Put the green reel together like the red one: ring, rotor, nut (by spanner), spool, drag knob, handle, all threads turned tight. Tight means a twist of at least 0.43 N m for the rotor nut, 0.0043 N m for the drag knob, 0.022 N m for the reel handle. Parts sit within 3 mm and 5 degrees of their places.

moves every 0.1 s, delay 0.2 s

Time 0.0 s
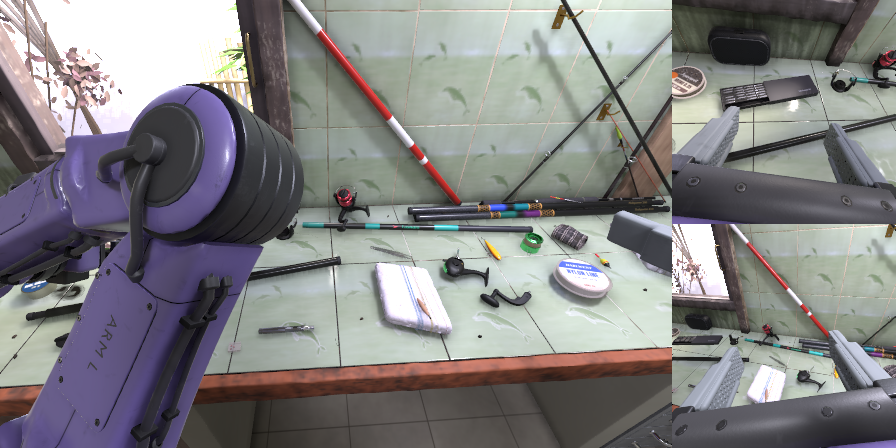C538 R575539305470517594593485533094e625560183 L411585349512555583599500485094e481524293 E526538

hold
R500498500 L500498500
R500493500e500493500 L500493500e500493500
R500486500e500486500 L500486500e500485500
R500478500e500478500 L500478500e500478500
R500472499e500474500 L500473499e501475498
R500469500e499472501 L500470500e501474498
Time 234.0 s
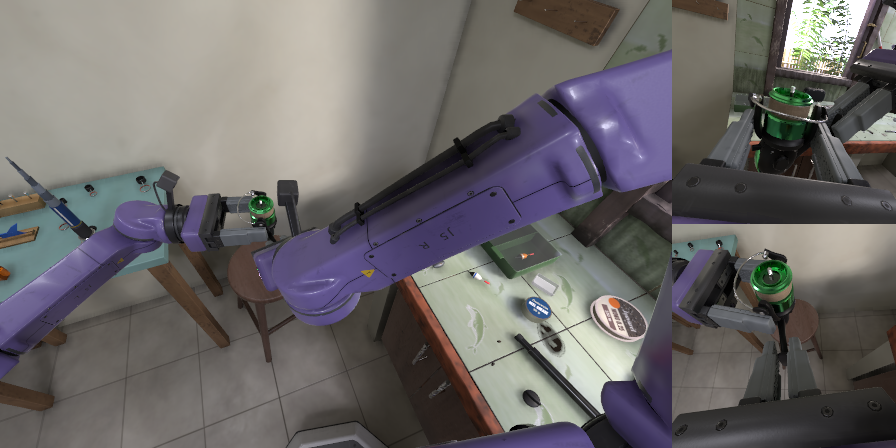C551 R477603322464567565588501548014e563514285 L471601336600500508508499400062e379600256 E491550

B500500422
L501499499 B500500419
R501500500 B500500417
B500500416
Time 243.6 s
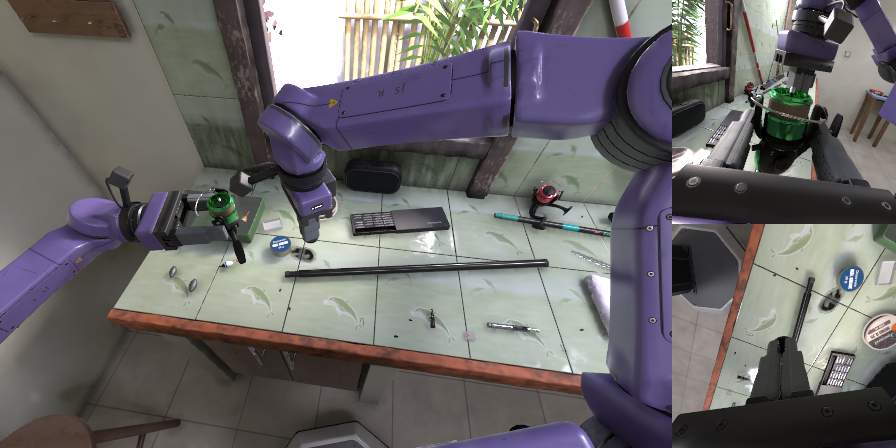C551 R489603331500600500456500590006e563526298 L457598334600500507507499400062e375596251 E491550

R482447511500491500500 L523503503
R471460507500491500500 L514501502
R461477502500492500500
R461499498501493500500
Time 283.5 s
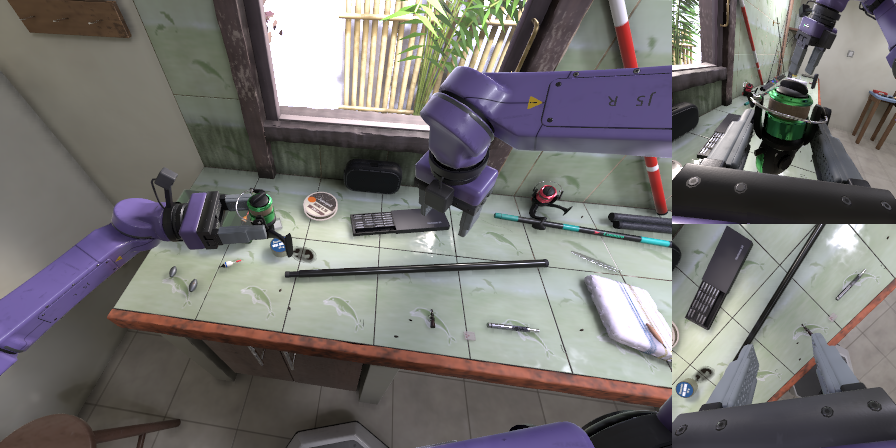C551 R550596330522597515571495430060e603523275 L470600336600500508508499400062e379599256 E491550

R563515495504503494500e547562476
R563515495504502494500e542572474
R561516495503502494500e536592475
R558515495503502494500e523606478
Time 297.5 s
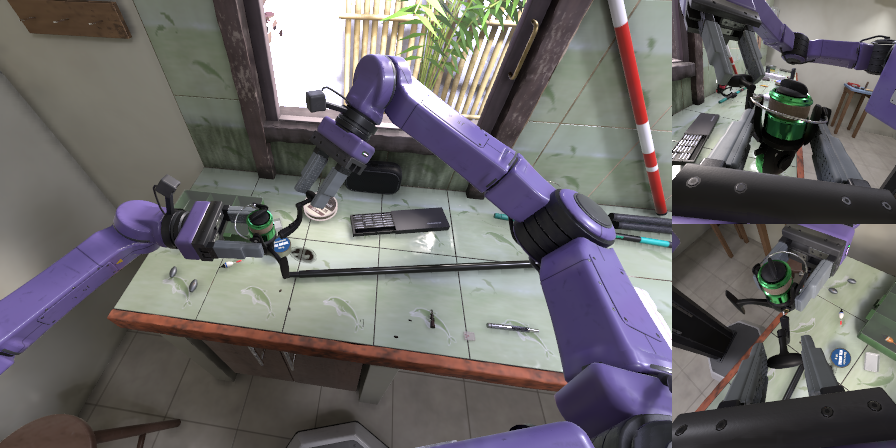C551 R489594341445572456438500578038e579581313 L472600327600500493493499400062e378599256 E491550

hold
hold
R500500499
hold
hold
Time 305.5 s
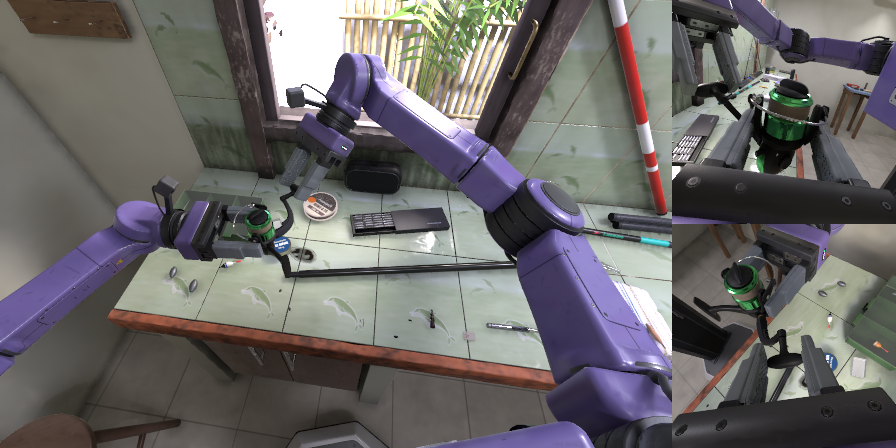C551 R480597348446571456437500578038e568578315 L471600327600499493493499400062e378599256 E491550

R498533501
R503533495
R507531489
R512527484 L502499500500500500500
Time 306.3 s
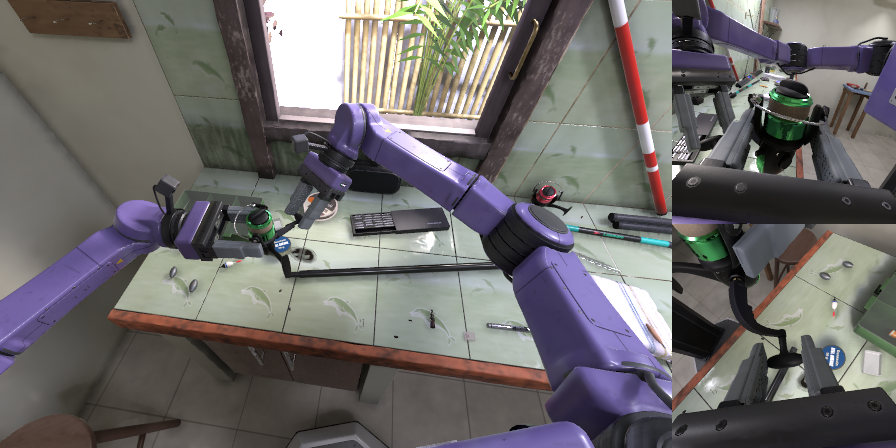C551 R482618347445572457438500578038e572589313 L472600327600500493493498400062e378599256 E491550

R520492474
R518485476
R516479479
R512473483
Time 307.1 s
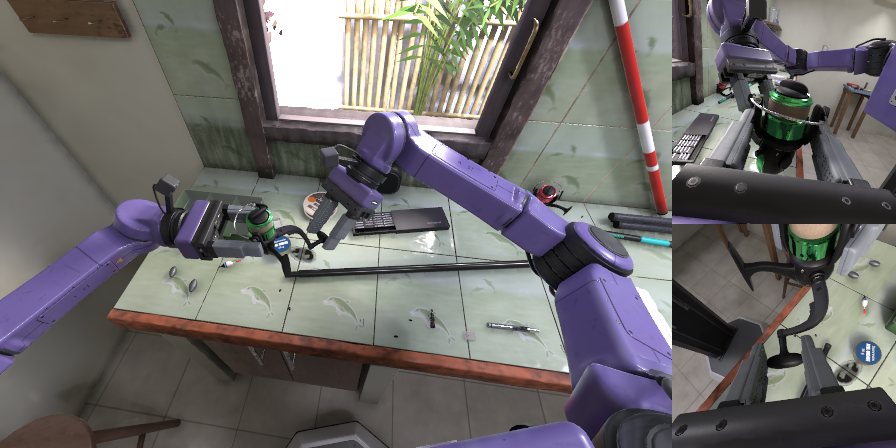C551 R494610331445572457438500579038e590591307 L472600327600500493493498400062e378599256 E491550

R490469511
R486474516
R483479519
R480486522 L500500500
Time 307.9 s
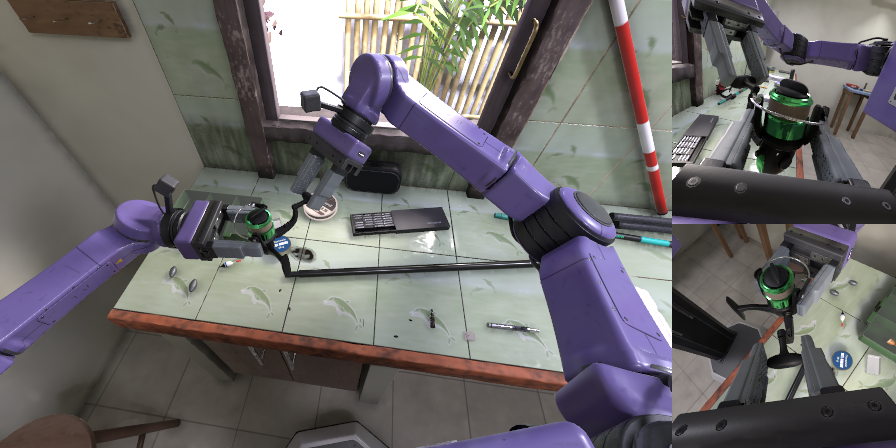C551 R486593341446572456438501578038e577580313 L472599327600499493493499400062e378599256 E491550

R483521519
R487526515
R491530510
R496533504
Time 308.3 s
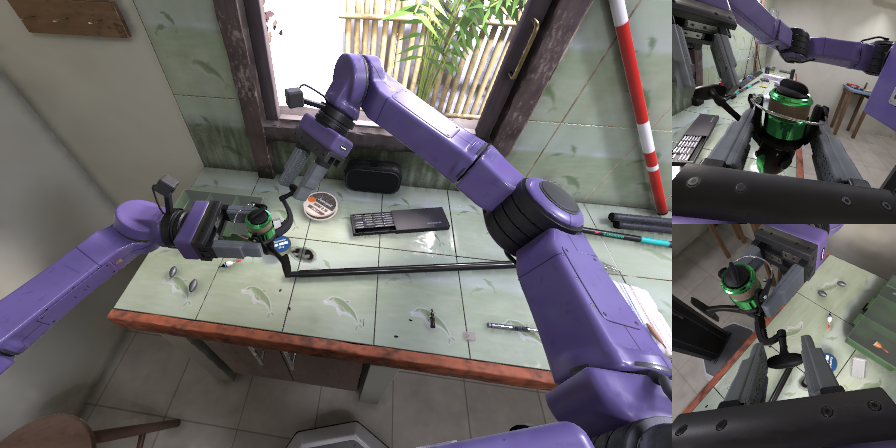C551 R480598349446571456437501578038e567578315 L472600327600499493493499400062e378599256 E491550

R500533498
R506531492e512523496
R510528486
R514523481
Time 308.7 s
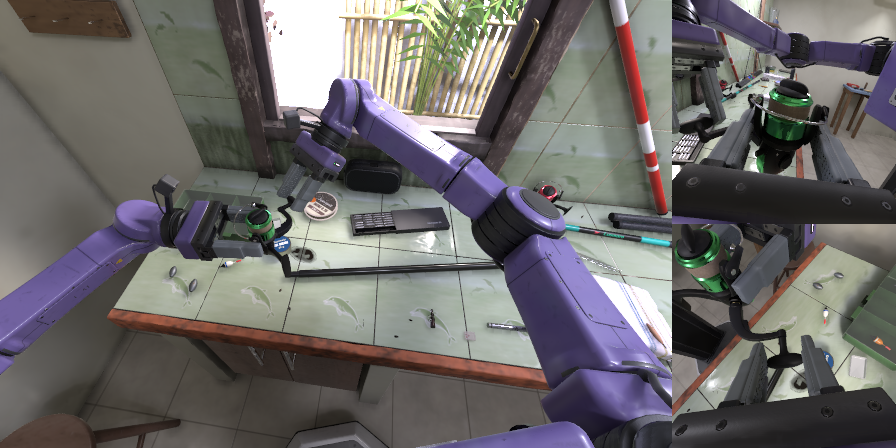C551 R478609351446571456437500578038e565582315 L472600327600500493493498400062e378599256 E491550

R517517478
R519510475
R520504473
R520496473
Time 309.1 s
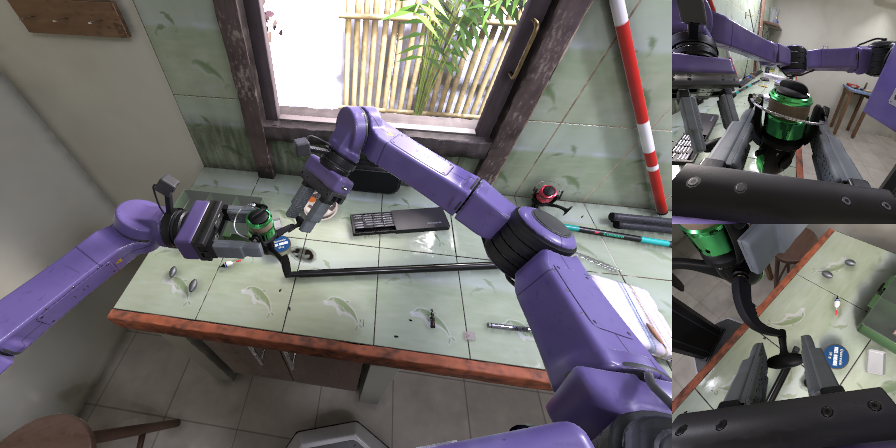C551 R482618345445572457438500578038e573591312 L472600327600500493493498400062e378599256 E491550

R519488475
R517481478
R514476482
R510471487
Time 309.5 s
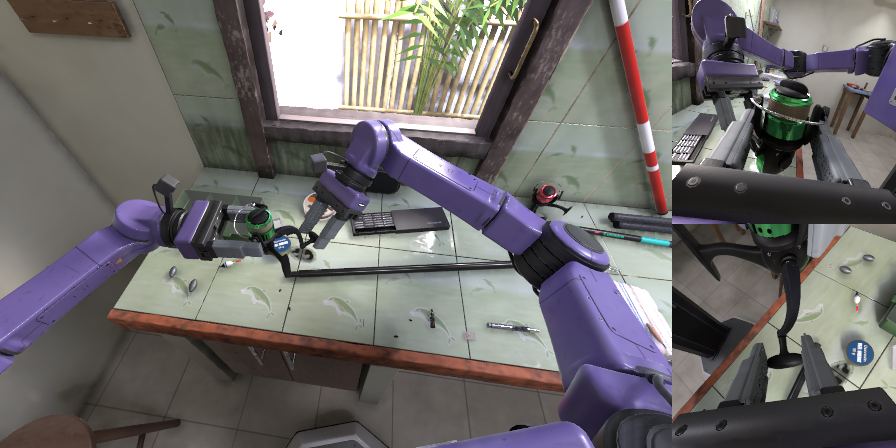C551 R490617335445572457438500578038e587593308 L472600327600500493493498400062e378599256 E491550

R506468492
R501466498
R497467503
R492470508
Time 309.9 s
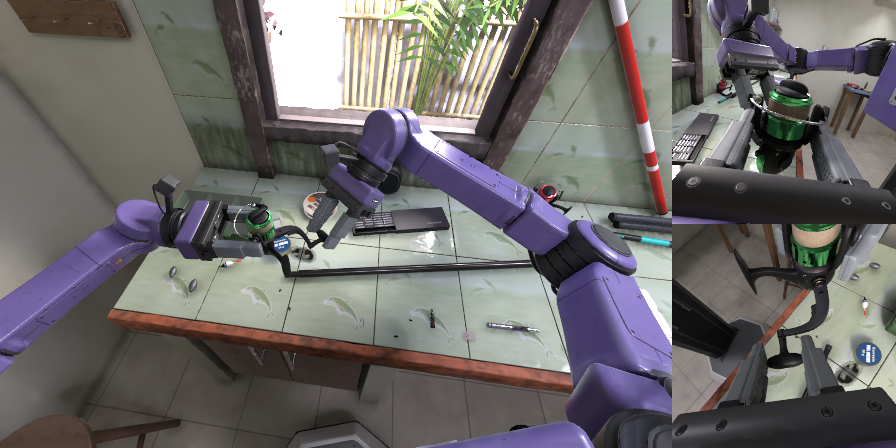C551 R494608331445572457438500578038e590590307 L472600327600500493493498400062e378599256 E491550

R490475511
R488481513
R487486514
R488490513
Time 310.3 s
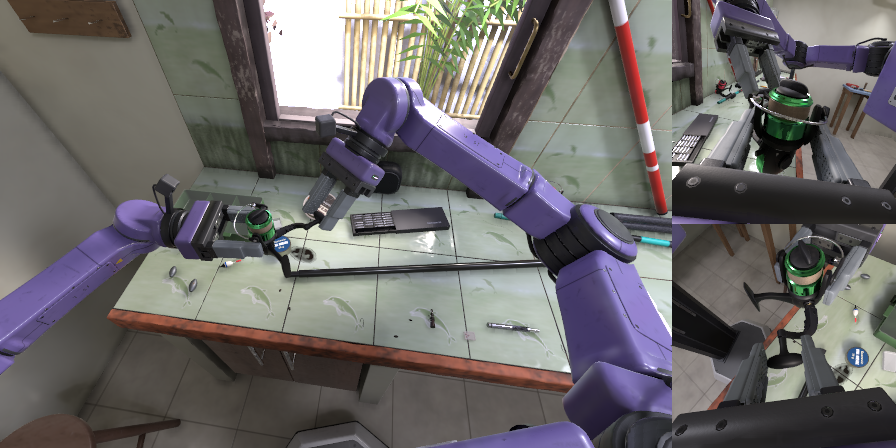C551 R492597333445572457438500579038e586585310 L472599327600499493493498400062e378599256 E491550

R489493512
R491496509e486498504
R493498507
R495499504
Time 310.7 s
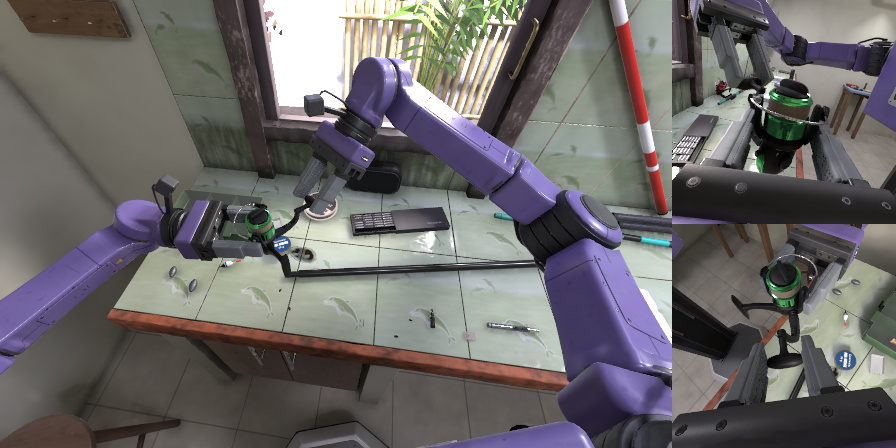C551 R488594338446572456438501578038e580581313 L472599327600499493493499400062e378599256 E491550

hold
hold
hold
R497499502
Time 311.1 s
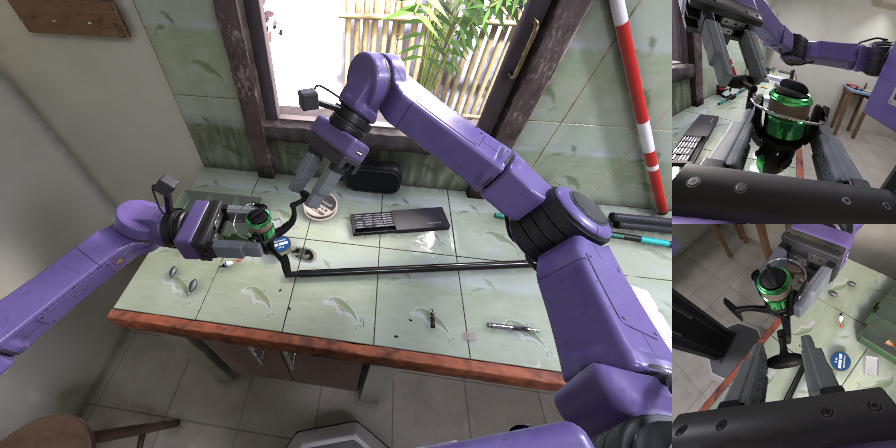C551 R486593340446572456438500578038e578580313 L472599327600499493493499400062e378599256 E491550

R494499505
R491500509500500501500
R489502512
R487505514
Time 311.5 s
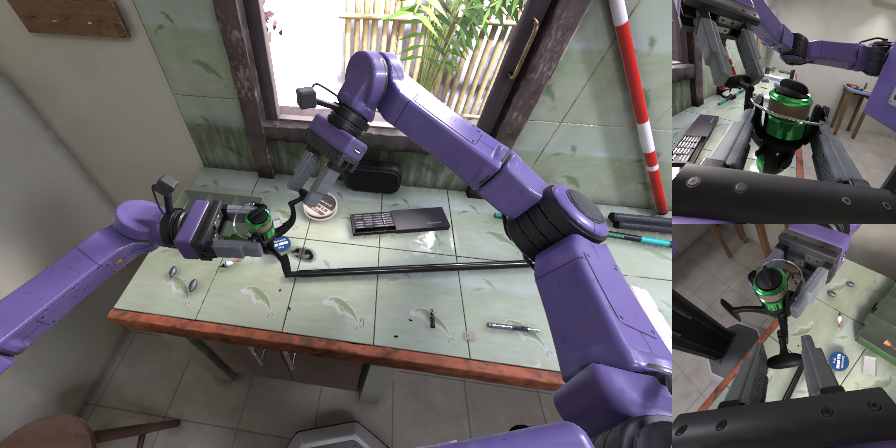C551 R485593341446572456438500578038e576580314 L471599327600499493493499400062e378599256 E491550

R487508515
R486513515
R487517515
R488523513
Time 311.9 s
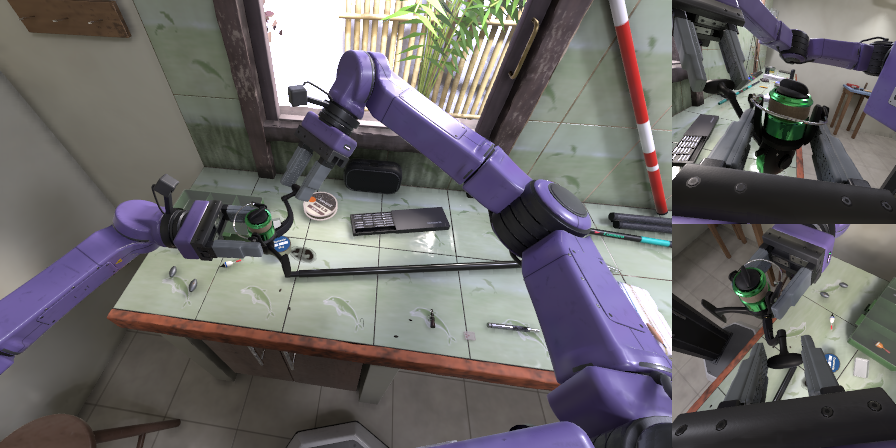C551 R481595347446571456437500578038e571578315 L471599327600499493493499400062e378599256 E491550

R490528510
R494532505
R499533500
R504533494
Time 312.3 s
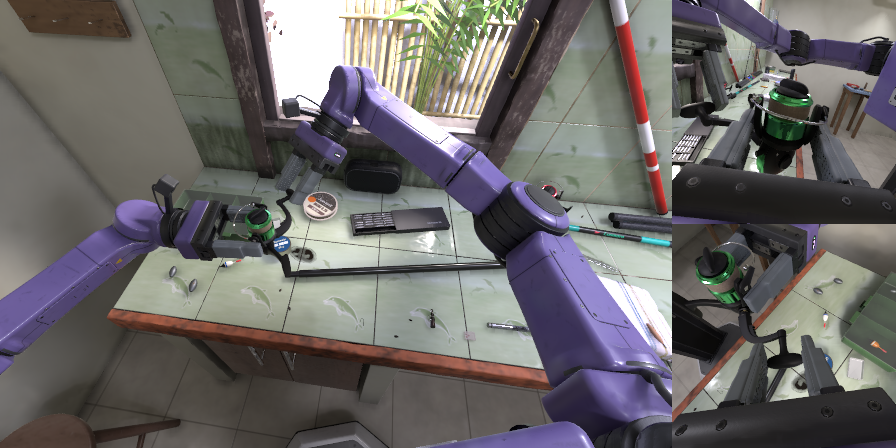C551 R478603351445571456437500578038e565580315 L471600327600500493493499400062e378599256 E491550

R509531488
R513526482
R516520479 L501499500
R518512476
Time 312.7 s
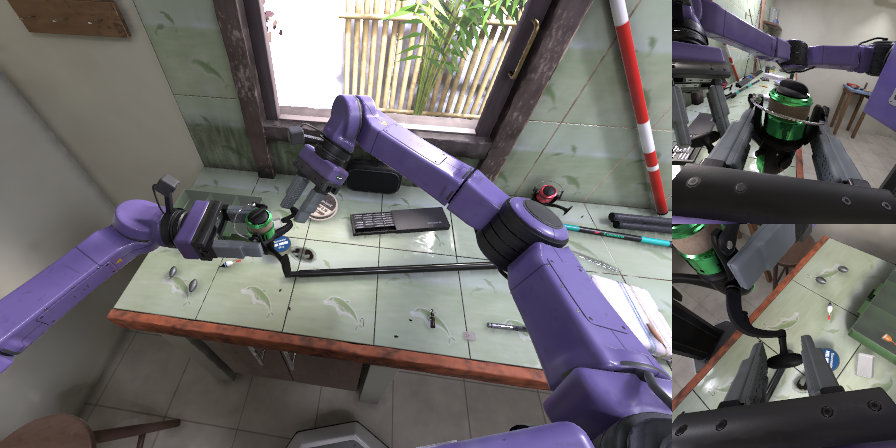C551 R480616348445571457438500578038e570588313 L472600327600500493493498400062e378599256 E491550

R520506474e530515489
R520497474
R520491474
R518483477
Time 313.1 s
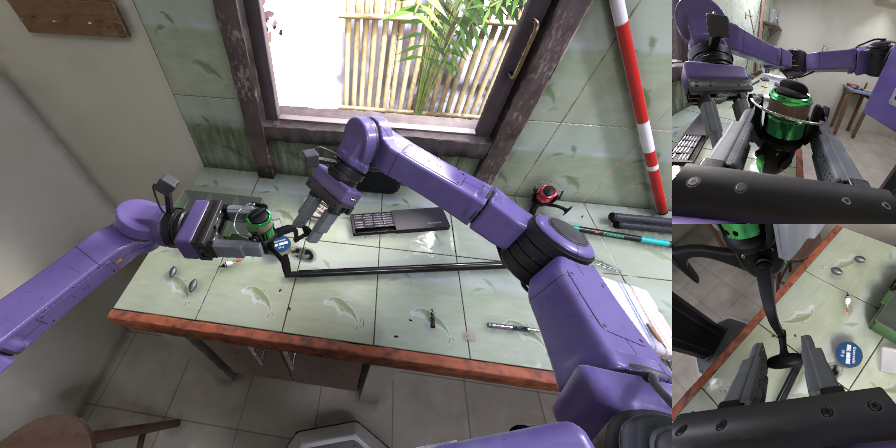C551 R486619340445572457438499579038e579592311 L472600327600500493493498400062e378599256 E491550

R515478480
R511472485
R507469490
R502467496
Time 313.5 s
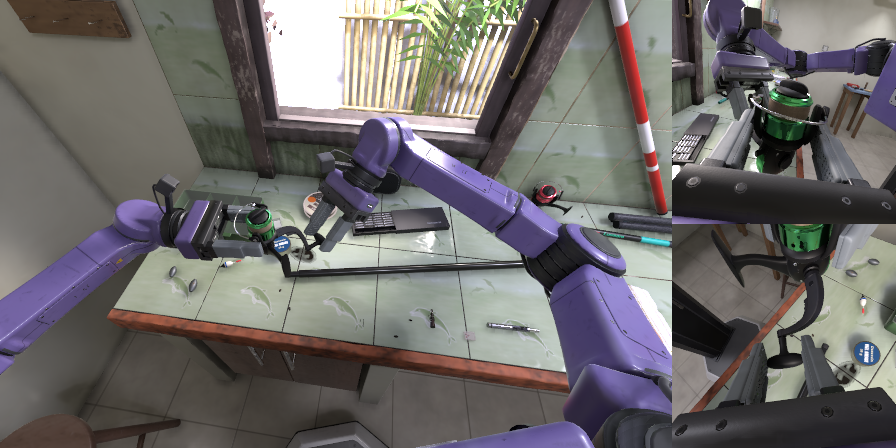C551 R492613332445571457438499578038e588593307 L472600327600500493493498400062e378599256 E491550

R498467501
R493468507
R489470512
R485475517
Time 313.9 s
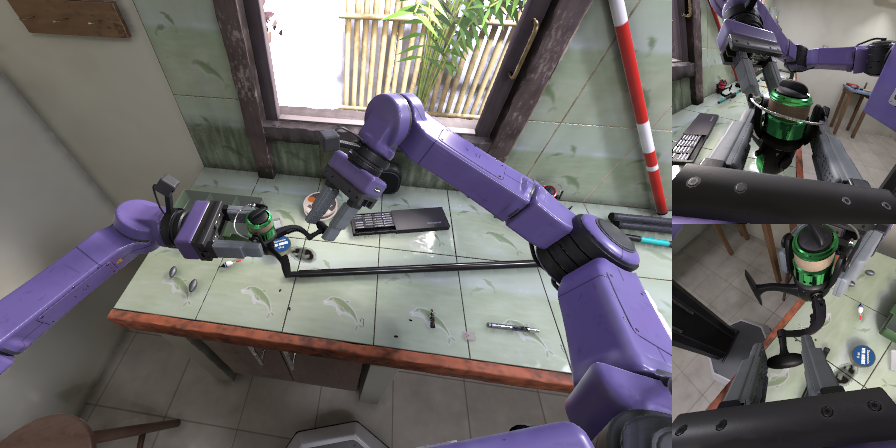C551 R493602331445572457438500579038e589589308 L472600327600500493493498400062e378599256 E491550

R483481520
R480488523
R479494525
R478502525
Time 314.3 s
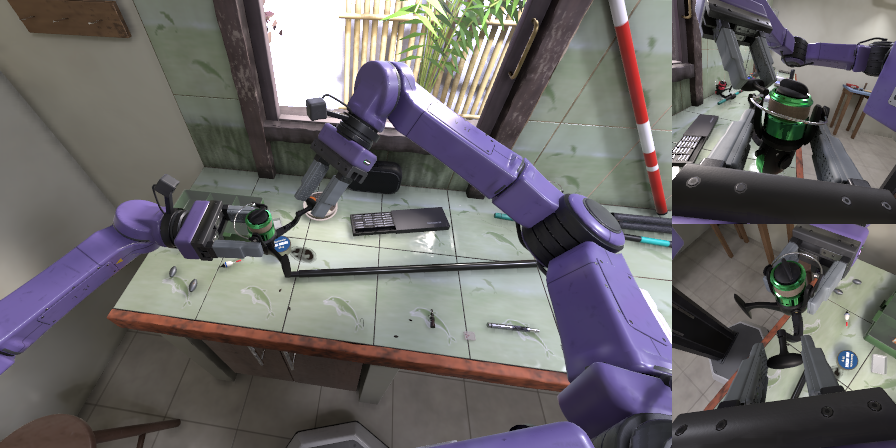C551 R488594337445572457438500579038e582582312 L472599327600499493493499400062e378599256 E491550

R479509524
R481516522
R484522519
R488527514
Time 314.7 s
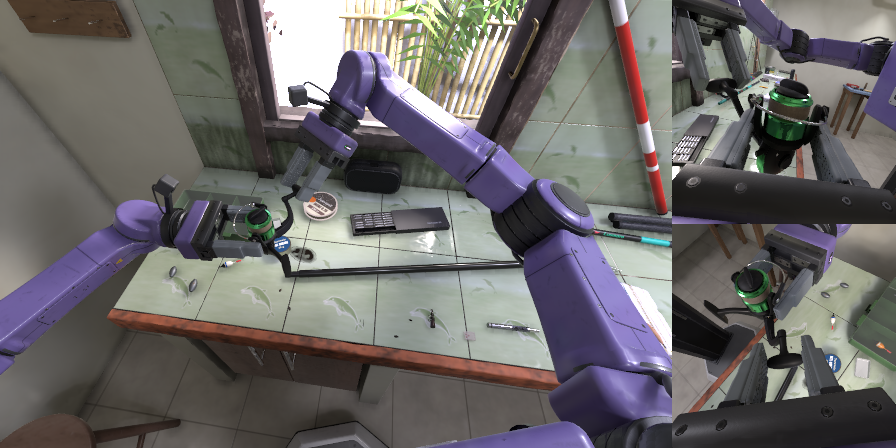C551 R481595346446571456437500578038e571578315 L472600327600499493493499400062e378599256 E491550

R492531509
R496533503
R501533498
R506531491e512523496
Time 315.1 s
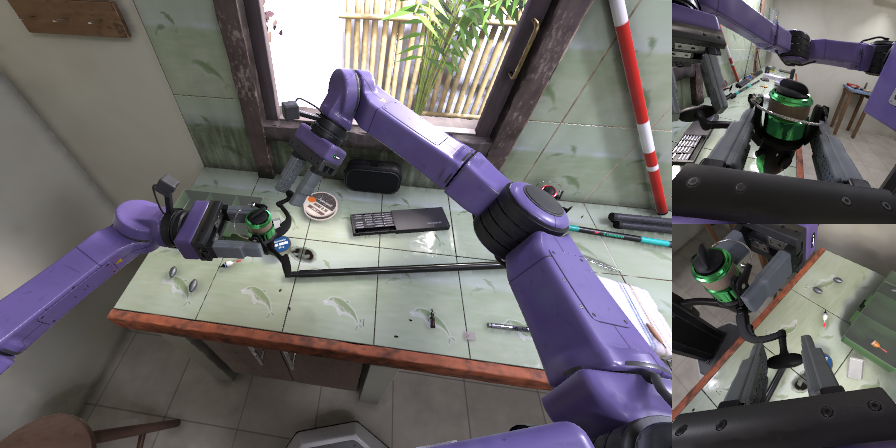C551 R478605351445571456437500578038e565580315 L472600327600500493493498400062e378599256 E491550

R510528486
R514523481
R517517478
R519510475
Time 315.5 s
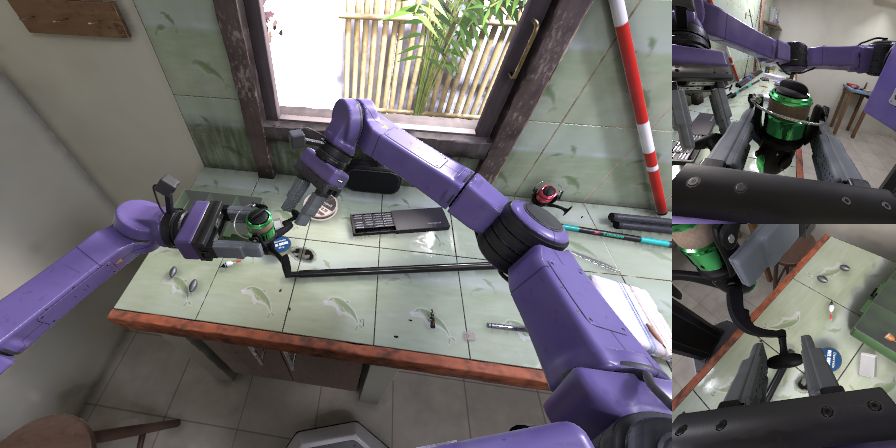C551 R480616348445571457438500578038e568588314 L472600327600500493493498400062e378599256 E491550

R520503473
R520495474
R519488475
R516481478
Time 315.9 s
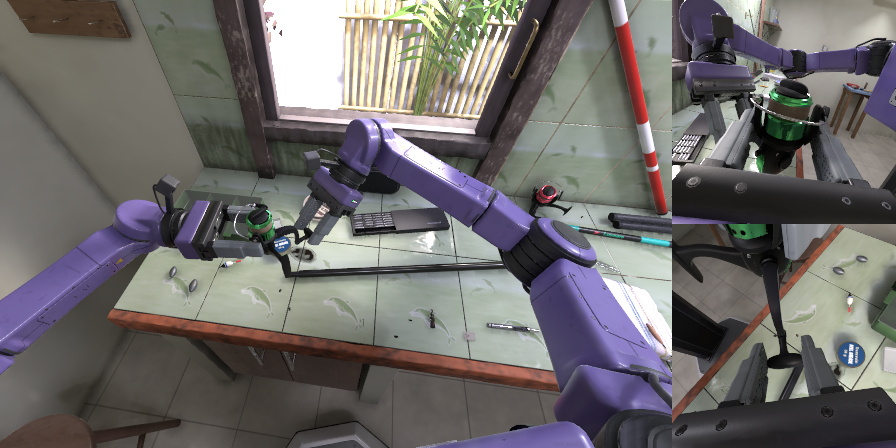C551 R487619339445572457438499579038e580593310 L472600327600500493493498400062e378599256 E491550

R513476482
R509471487
R506468492
R501466498
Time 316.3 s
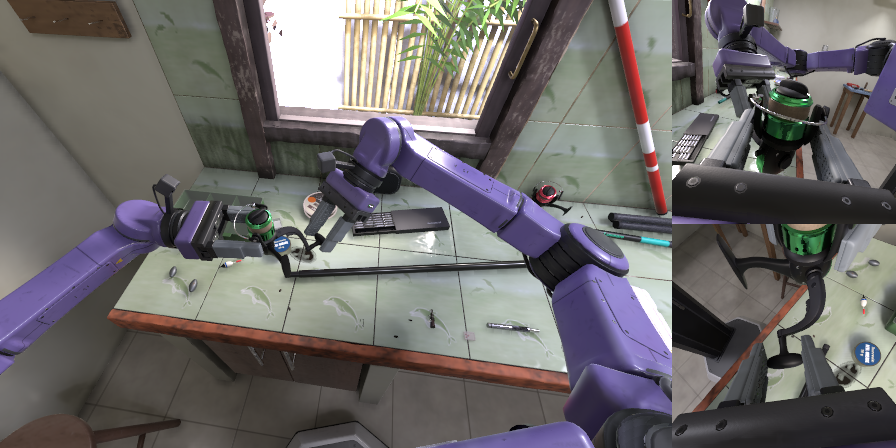C551 R493611331445571457438500579038e589592307 L472600327600500493493498400062e378599256 E491550

R497467503
R492470508e485487509
R489475512e481488510
R488481514
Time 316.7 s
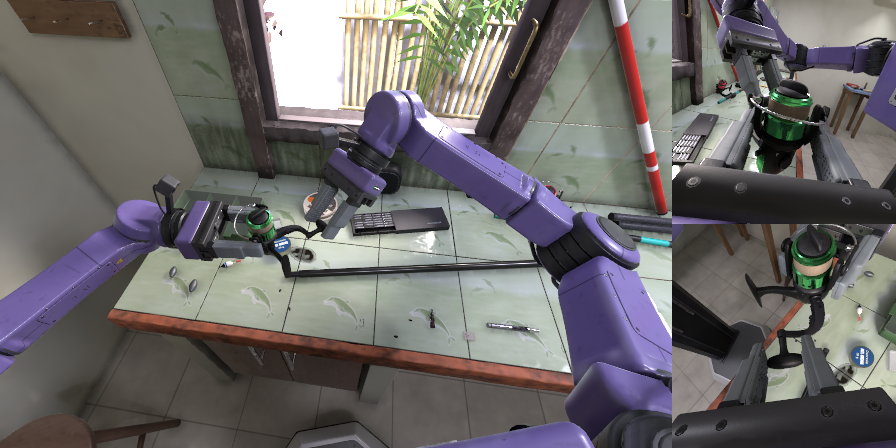C551 R493601331445572457438500579038e589588308 L472600327600500493493498400062e378599256 E491550

R487486514
R488490513
R489493511
R491496510
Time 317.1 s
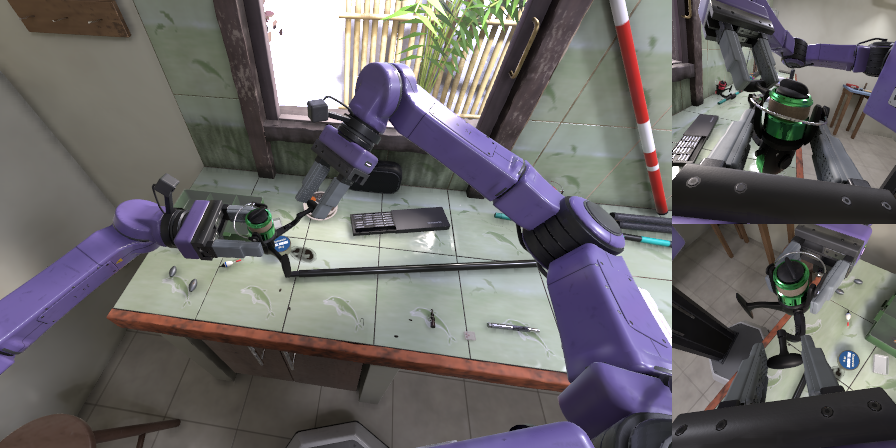C551 R489594336445572457438500579038e583583311 L472599327600499493493499400062e378599256 E491550

R493498508
R494499506
R495499505
hold
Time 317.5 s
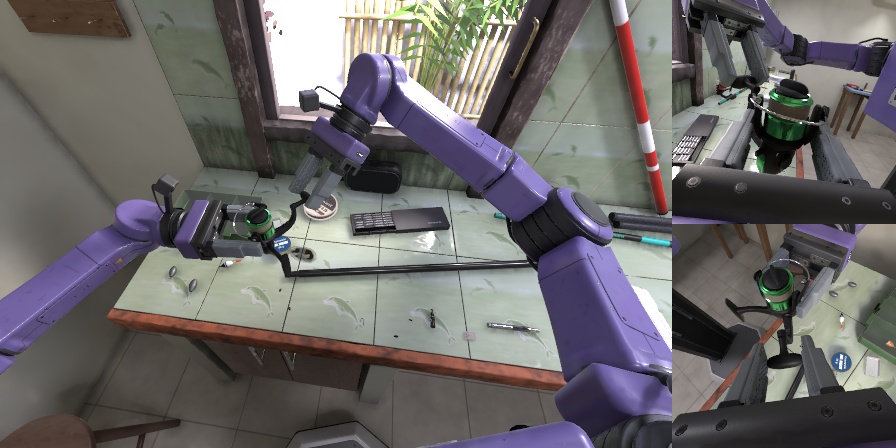C551 R486593340445571456438500578038e578581313 L472599327600499493493499400062e378599256 E491550

hold
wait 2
R500499501
R501499500
hold
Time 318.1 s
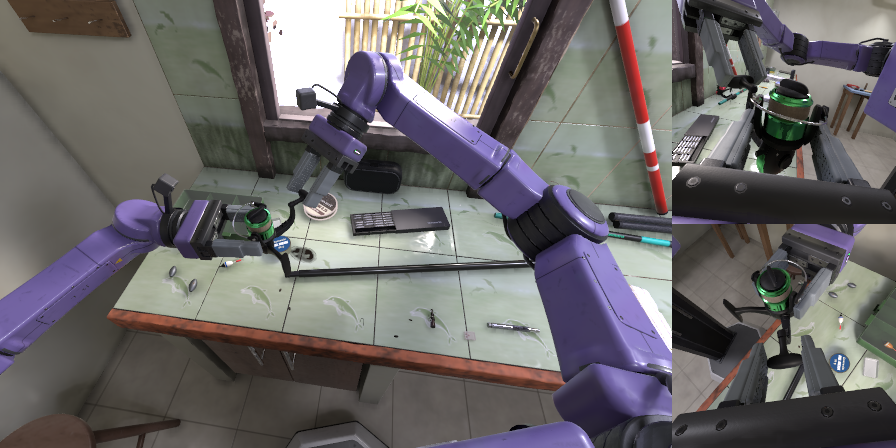C551 R486593340446571456437500578038e577580314 L471599327600499493493499400062e378599256 E491550

R500500500500501501520
hold
R500500501
R500500500500500500500
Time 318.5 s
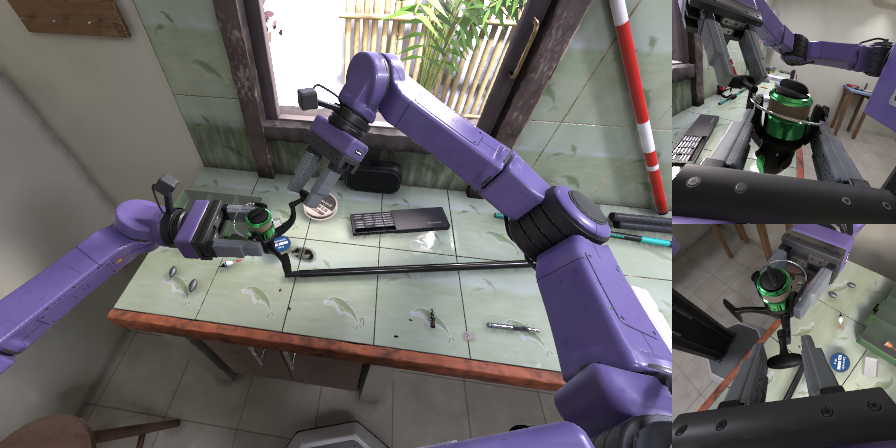C551 R486593340445571456437500578050e577580313 L472599327600499493493499400062e378599256 E491550

hold
hold
hold
R509487506
R518475513
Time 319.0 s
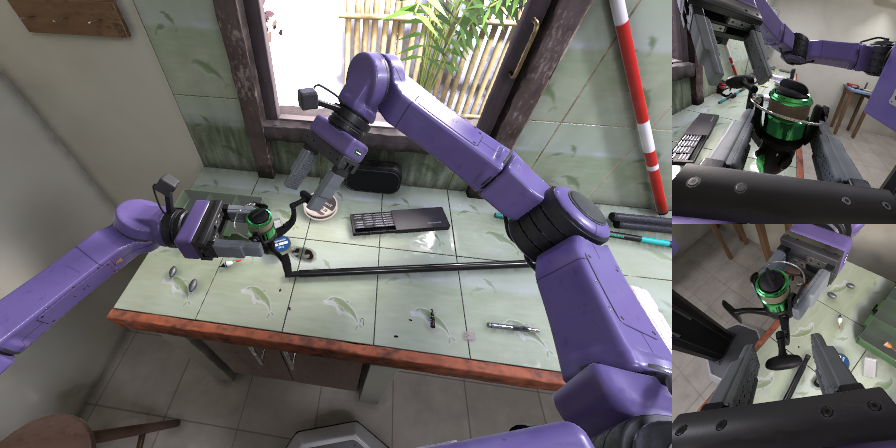C551 R486593340445571456438500578058e577580313 L472599327600500493493498400062e378599256 E491550

R527467521
R532469525 L499499500
R535476527 L488497504499501503500
R536483528 L475494509498501506500
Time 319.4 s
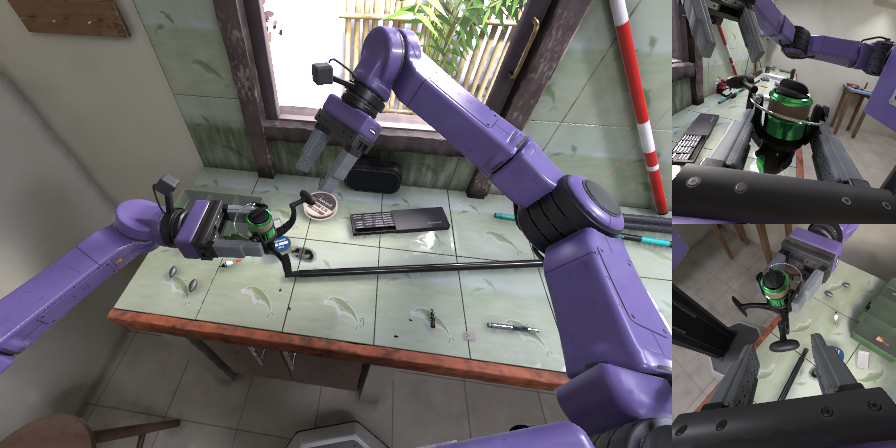C551 R493585346445571456438500578058e578575314 L472599327600500493493498400062e378599256 E491550

R532489525 L461491515496502510500
R525493520 L453490518495503511500
R515497511 L448495519495503513500
L448505519495503513500
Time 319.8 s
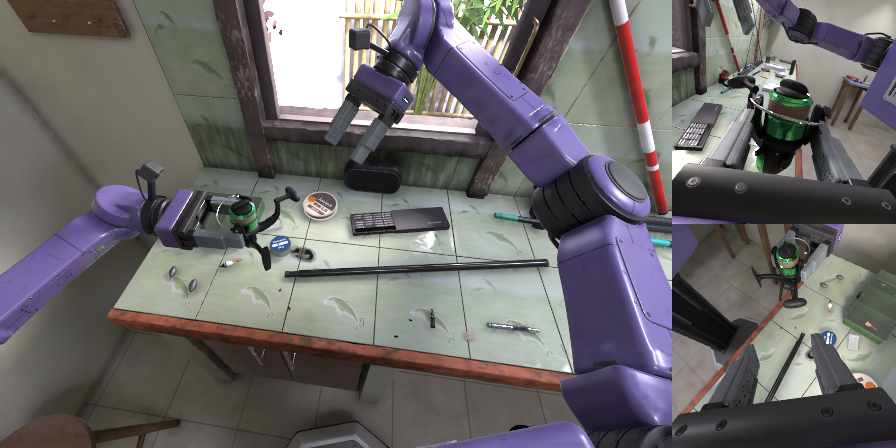C551 R505578355445571456438500578058e579567313 L462598331599508491491494401062e377595257 E491550

L457524515495502514500
L469540511495502513500
R500500500 L483554506495502514500
L493559502495503513500
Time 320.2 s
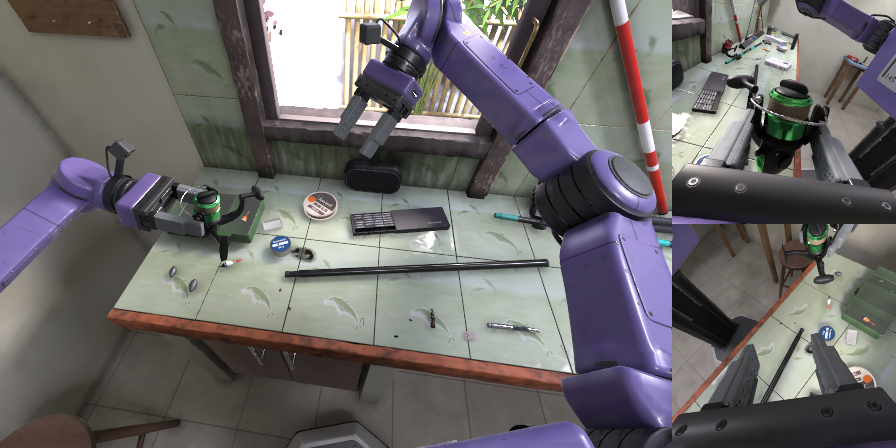C551 R508578357445571456438500578058e579565313 L444602337596524487490487401062e378589261 E491550

L498561499495502513500
L499561499496502512500
L499558499497501509500
L500553499
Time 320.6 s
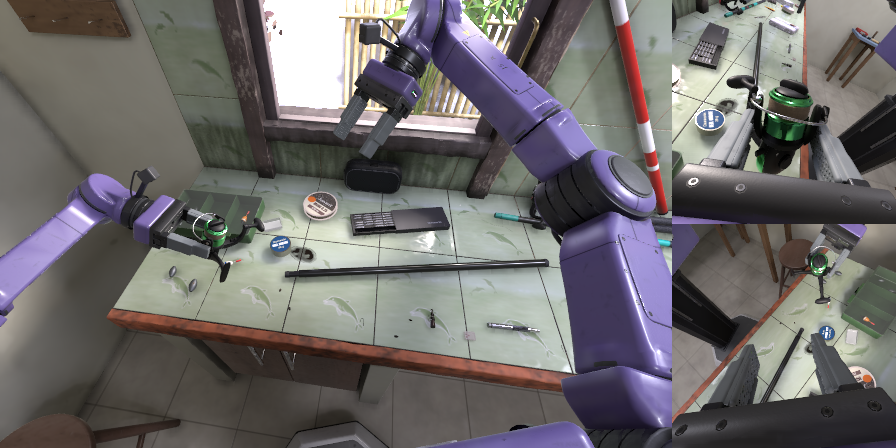C551 R508578357445571456438500578058e579565313 L441623338591538482490478403062e380591265 E491550

L500545499
L500536500
L500527500
L500520500
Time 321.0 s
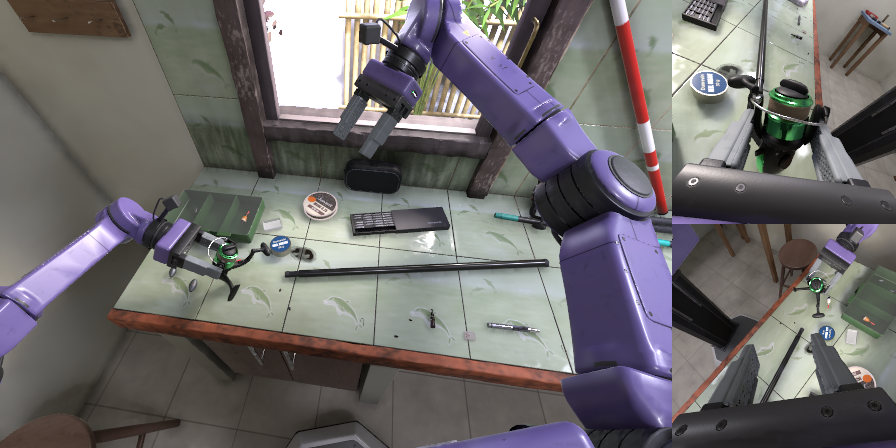C551 R508578357445571456438500578058e579565313 L441642338588543480490476403062e384595268 E491550

L501512499
hold
hold
hold
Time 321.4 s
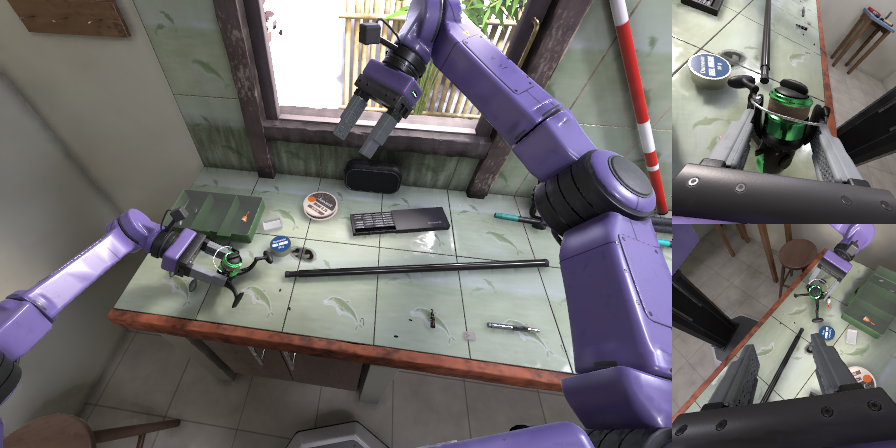C551 R508578357445571456438500578058e579565313 L441649338588543481491476403062e387598269 E491550

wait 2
L500500500
L500501500
L500502500
L500502500
L500502500
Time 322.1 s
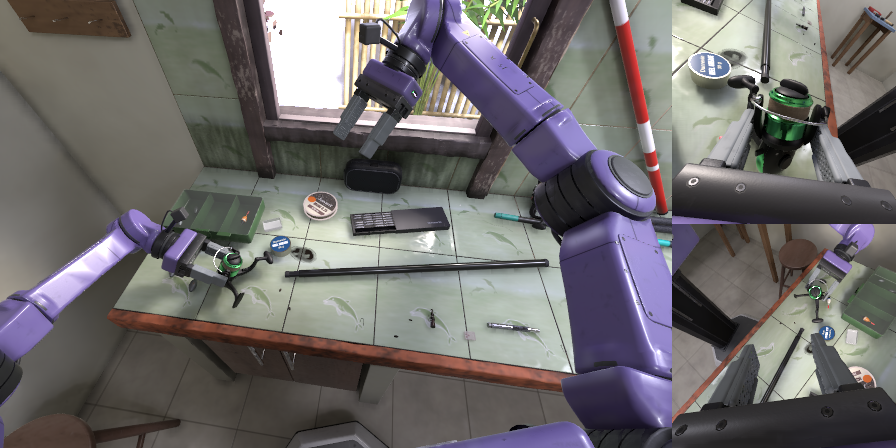C551 R508578357445571456437500578058e579565313 L441650338588543481491476403062e387599269 E491550

L500502500
L500503499
L500503499
L500503500
